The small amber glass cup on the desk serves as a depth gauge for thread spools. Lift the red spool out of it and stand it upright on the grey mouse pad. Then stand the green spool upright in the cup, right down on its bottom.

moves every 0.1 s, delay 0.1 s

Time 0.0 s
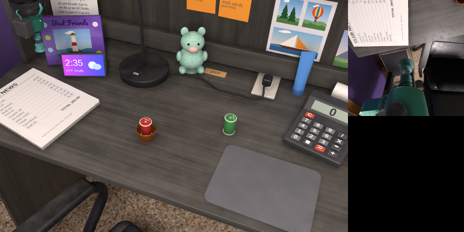C543 R428620430500600500593500463040e410579414

hold
R505502500
R512505499
R522509498
R531512497
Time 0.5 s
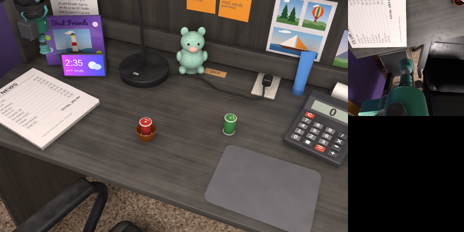C543 R433622429500600500593500463040e414581414

R538515496
R543518496
R545519496
R546519496
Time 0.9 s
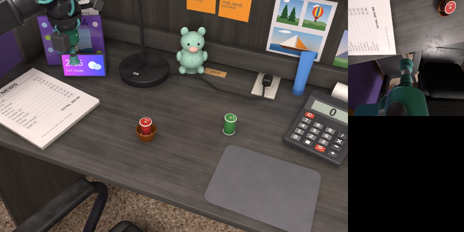C543 R448629428500600500593500463040e426585413

R545518495
R546519495
R544520496
R542523496
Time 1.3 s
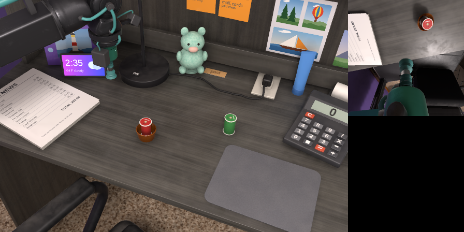C543 R468637426500600500593500463040e445592413

R536526496
R527528497
R515525499
R507520500
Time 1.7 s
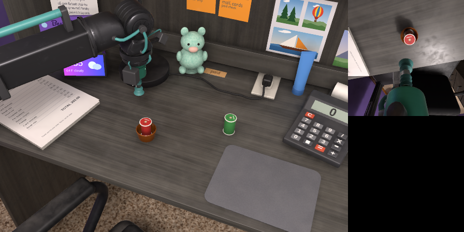C543 R483650425500600500593500463040e461604412

R503512500
R501505500
hold
hold
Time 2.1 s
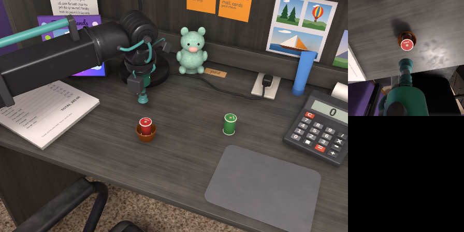C543 R483653425500600500593500463040e462606412

R500501500
R500507500
R501515499
R501524499
R501529500500500500460
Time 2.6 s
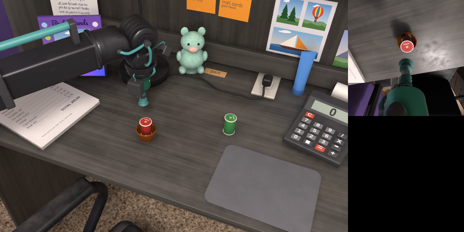C543 R484658425500600500593500463040e462612412

R501528500
R501521500
R500515500
R499511500
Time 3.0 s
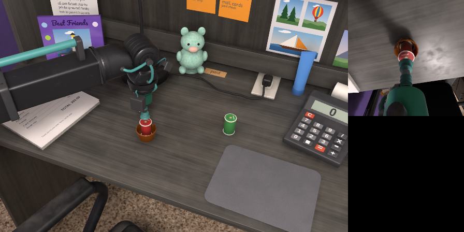C543 R484669425500600500593500463000e462621412

R500507500
R500505500
hold
R500501500
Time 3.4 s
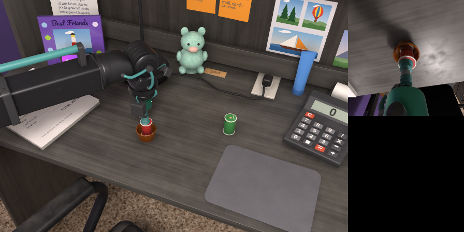C543 R484671425500600500593500463000e462622412

hold
hold
R500492500
R500482500
R502469498
